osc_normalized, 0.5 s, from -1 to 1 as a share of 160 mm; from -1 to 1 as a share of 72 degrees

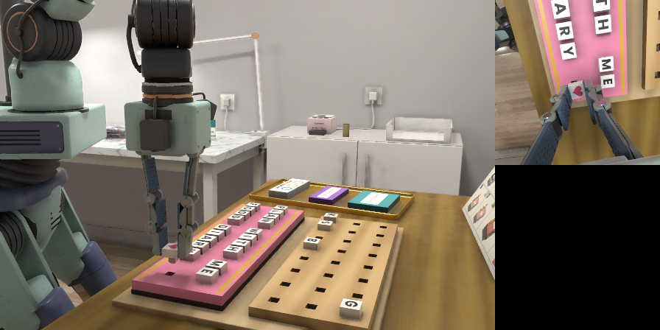R 308 -361 79, 0 0 -100, 96 -29 0, 22. Base. Camera 385 -993 307, 4 98 -20, 100 -4 0

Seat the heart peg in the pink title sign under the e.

[-0.026, 0.011, -0.012, 0.000, 0.005, -0.067, 0.80, 0.000, 0.000, 0.000]
